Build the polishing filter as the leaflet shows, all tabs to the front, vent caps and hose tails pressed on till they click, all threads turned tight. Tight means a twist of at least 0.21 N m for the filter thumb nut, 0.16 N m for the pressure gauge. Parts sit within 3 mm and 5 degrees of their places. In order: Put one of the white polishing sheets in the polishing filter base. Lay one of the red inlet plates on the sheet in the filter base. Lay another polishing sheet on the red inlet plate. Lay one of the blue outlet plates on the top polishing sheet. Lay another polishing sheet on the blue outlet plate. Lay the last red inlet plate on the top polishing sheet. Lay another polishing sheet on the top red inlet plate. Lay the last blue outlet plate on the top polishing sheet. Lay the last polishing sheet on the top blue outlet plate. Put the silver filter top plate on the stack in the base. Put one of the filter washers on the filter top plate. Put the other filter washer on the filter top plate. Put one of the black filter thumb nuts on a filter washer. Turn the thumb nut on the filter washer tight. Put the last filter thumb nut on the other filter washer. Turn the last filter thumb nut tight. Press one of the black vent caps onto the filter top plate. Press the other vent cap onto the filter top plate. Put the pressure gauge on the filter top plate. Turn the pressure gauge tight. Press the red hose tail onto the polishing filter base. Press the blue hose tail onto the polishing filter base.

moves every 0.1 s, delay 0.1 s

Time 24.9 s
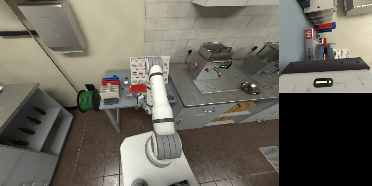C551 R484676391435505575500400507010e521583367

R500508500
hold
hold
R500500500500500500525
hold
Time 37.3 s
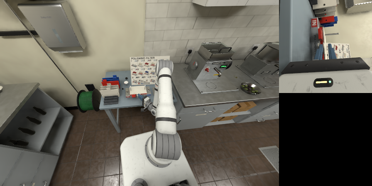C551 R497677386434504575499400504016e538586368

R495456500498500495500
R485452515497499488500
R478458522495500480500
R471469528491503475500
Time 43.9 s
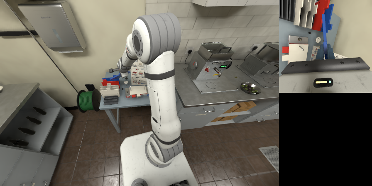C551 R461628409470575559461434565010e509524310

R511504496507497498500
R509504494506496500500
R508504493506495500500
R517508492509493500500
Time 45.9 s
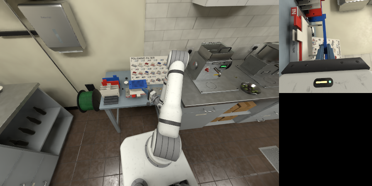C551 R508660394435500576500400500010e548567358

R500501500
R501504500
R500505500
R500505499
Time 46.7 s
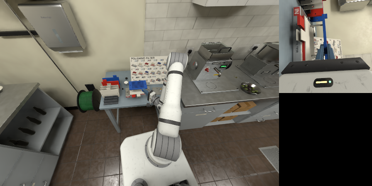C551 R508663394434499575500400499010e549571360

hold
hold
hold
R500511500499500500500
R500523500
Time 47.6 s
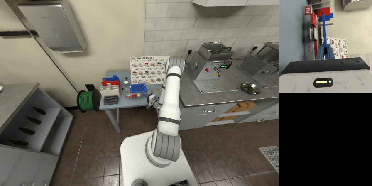C551 R508675394434502575500400502010e550581364

R500507500
hold
hold
hold
R500500500500500500512
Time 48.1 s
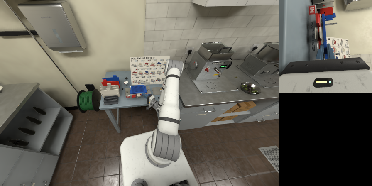C551 R508677394434502575500400503010e550585365

hold
R500499500
hold
hold
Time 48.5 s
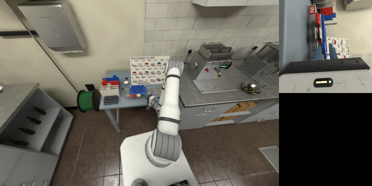C551 R508677394434502575500400503022e550585365

hold
R502497483
R503491469500500500497
R500473478499500498500
R493456497498500495500
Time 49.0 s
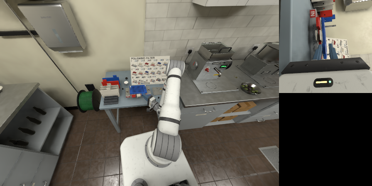C551 R508675386435503576499400503020e552580363

R480453507495500487500
R470461509491500479500
R461473508489501473500
R454482507488503472500
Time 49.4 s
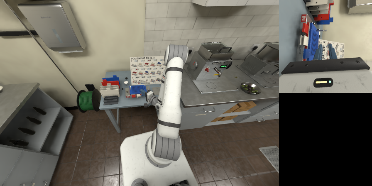C551 R499657389438525574476404512019e532546345

R448487507486506474500
R444488508482509479500
R443490506478513487500
R444492505474515494500
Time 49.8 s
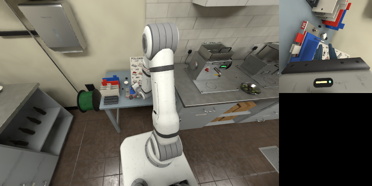C551 R479652392456555571450420532019e513531324

R447495503471515501500
R454497501472514504500
R472499500480511504500
R484500500489506503500
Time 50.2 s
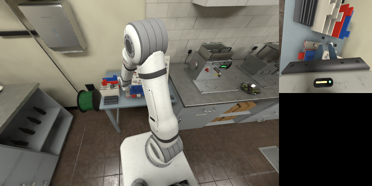C551 R455649394471582549462443573019e502528315

R488500499493502504500
R488500499493501504500
R489499500493502504500
R491499500493503503500
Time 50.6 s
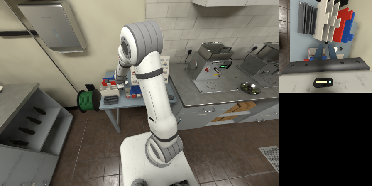C551 R450649393469586540468450581019e500530317

R491499500494503503500
R491500500494502503500
R485500500490503505500
R474499500481506509500
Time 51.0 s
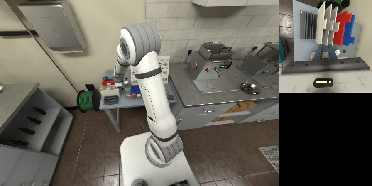C551 R446649393466588533473457587019e499531319

R465500499474507514500
R462500500473506516500
R467502500476504515500
R477508500482503512500
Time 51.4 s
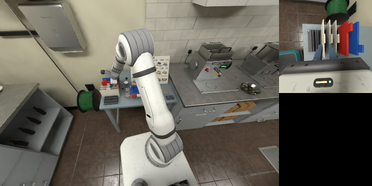C551 R431649393451587505487487598019e495540329

R486511500489502508500
hold
R499501499
hold
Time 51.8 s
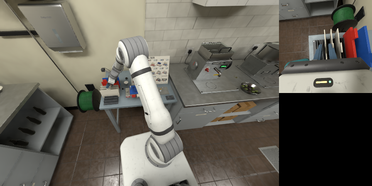C551 R426652393444582494490500599019e494544334

hold
R500509500
R500517500
R500521500
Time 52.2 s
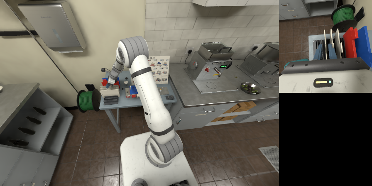C551 R426653393443582495490499599019e493544335

R501519500
R501511500500500501500
hold
R500500499
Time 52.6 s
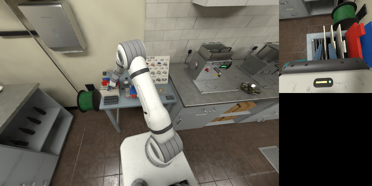C551 R426660393443582494490499599019e492548338

R500500499500500500481
hold
hold
R500499500
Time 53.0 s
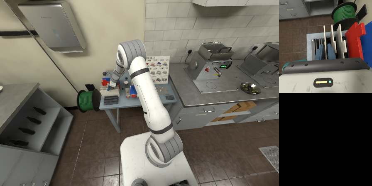C551 R426661393443582494490499599009e492548338

hold
hold
hold
R500476500
R500453500
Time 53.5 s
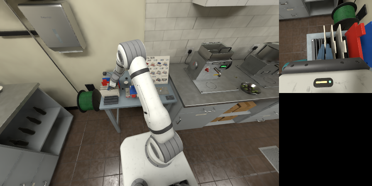C551 R426660393443582494490499599003e492548338

R503442496502500500500
R505446490505500500500
R510455479512500501500
R516463468518499501500
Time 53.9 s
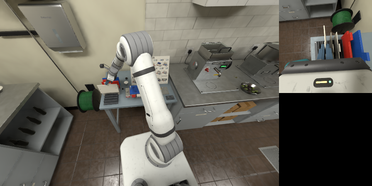C551 R427639391443582497490496599003e497537327

R520469466522499500500
R520475473524499497500
R517486487523498492500
R514494500522497489500
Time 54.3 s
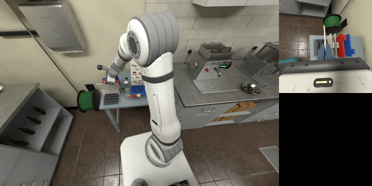C551 R435625379443579522489466593003e507522304

R512502508522497487500
R512505511521497487500
R510505510518497490500
R508504506511498494500
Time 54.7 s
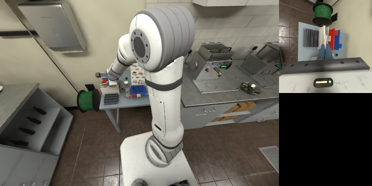C551 R441625381455577545477441577003e509520297

R505503502504499497500
hold
hold
hold
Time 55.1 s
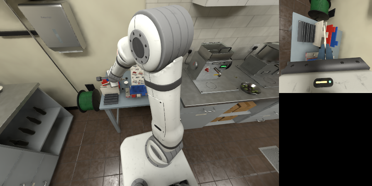C551 R443626382459575552471435571003e509520297

R506503503507499495500
R512506505514497491500
R516509506518496489500
R518511507519495490500
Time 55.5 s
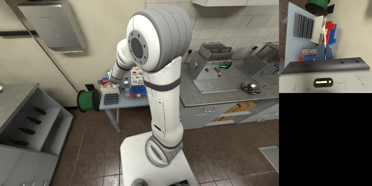C551 R447628384465569563462428558003e507520298

R523513509520494491500
R527515510521493492500
R534517510520492495500
R541520511519491499500
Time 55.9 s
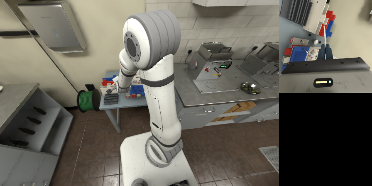C551 R459635388464552577448420530003e505523306

R545521511517491505500
R546522509513491511500
R544522507509492516500
R542522505506494520500
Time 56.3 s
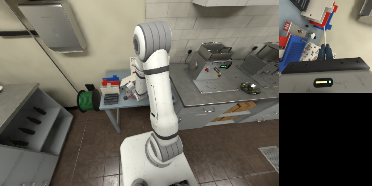C551 R478644392449531580458410508003e512535330

R538521504504495523500
R533520502503496523500
R528520501503496521500
R523521500503496519500
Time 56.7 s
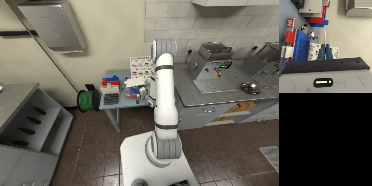C551 R491652393438511578485401502003e525550349

R515519500502498513500
R506516500501499506500
R500509499
hold
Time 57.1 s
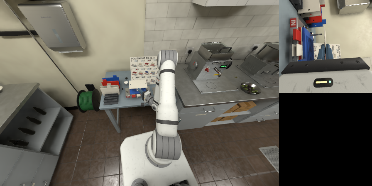C551 R496660393434499575501400499003e536568360

hold
hold
R499503500
R499506500
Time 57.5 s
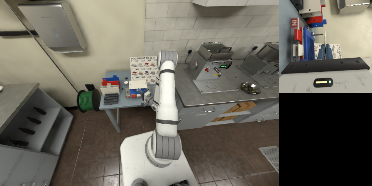C551 R496660393434499575500400499003e536569361

R500506501
R500504500
R500504500
R500505500
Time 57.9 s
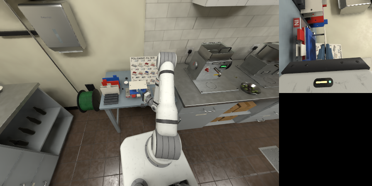C551 R496663393434499575501400499003e535571362

hold
hold
hold
R500510500499500500500
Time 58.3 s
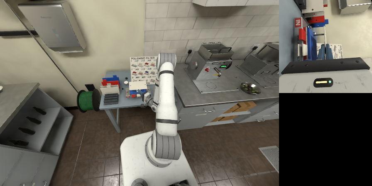C551 R496664393434499575500400499003e536573363

R500520500498500500500
R500523500497500500500
R500520500
R500516500499501499500
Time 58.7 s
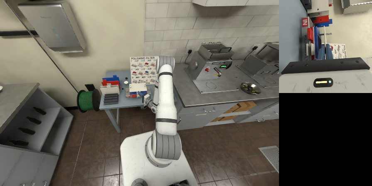C551 R496671393434501575500400502003e536578365

R500512500
R500506500
hold
hold
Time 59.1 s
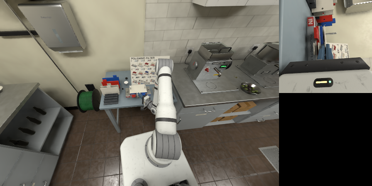C551 R496676393435502576500400503003e536584367

R500500500500500500510
hold
hold
hold
hold
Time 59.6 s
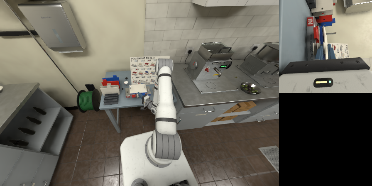C551 R496675393435502576500400503012e536583367

hold
R502498483
R503493469499500500507
R499474479499500498500
R492457500498499494500
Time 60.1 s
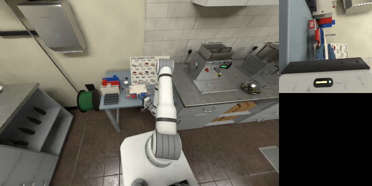C551 R496673385435503576499400504017e537579365

R478456514496498487500
R466464520493499480500
R455475524490501475500
R449482526487504475500
